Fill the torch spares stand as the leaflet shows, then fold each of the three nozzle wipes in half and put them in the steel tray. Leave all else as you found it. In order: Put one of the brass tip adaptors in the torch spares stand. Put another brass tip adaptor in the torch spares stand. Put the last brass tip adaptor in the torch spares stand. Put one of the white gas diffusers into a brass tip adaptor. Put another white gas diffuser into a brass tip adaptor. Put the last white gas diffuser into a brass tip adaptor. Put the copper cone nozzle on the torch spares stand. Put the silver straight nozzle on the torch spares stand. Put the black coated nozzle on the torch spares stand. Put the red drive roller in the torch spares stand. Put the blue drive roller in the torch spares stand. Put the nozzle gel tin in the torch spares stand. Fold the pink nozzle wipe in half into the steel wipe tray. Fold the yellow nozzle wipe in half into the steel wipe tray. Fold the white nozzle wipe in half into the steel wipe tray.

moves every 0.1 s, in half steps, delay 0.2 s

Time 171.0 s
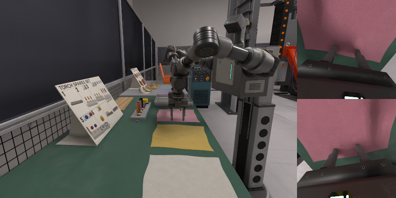C513 R547589529500600501401499512056e545488581 L542589480500600500599500488056e563484434

R500506502498500500497 L500504500500500500500
L500506500500500500497
R498506502500500500497
L500504500500500500497
R498506500500500500497
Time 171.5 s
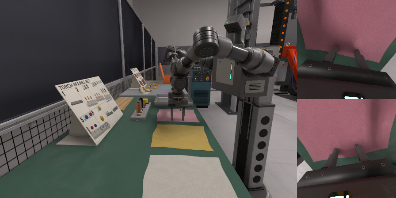C513 R547589529500600500401500512051e545488582 L542589480500600499599500489052e563484434

L500506500500500500497
R500506500500502500497
L500506500502500500497
R498506500500500500497
L498504500500500500497
